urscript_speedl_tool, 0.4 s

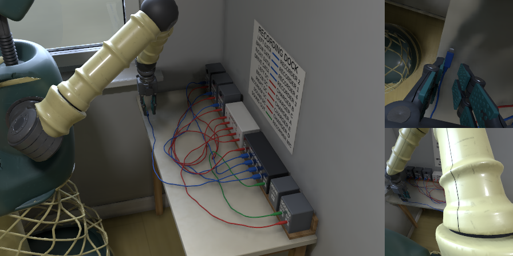R -189 1102 1668, 0 100 0, 97 0 24, 25. Base. Camera 1904, 0 59 81, 100 0 0

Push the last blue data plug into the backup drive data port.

speedl(in_tool([0.000, -0.017, 0.049, 0.02, 0.01, -0.04]), a=5)
rq_move(217)
set_base([0.000, 0.000, 0.000])
